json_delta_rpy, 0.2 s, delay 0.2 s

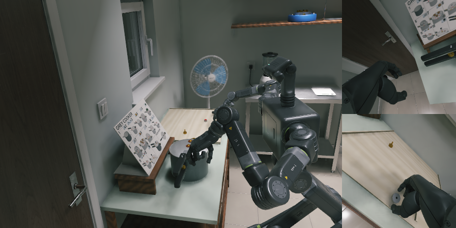R 221 -700 34, 0 0 -100, 99 -13 0, 26, tips 15 18 124, 15 75 126, 6 43 74, -10 40 66, -21 39 60. L 458 259 305, 0 1 -100, -100 -2 0, 44, tips 15 -17 124, 24 -76 125, 6 -77 126, -10 -41 66, -21 -39 60. Base. Camera 545 1216 911, 2 -93 -38, -100 1 -7

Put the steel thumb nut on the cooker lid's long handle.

{"right": {"position": {"x": -0.8, "y": 0.1, "z": -3.0}}}
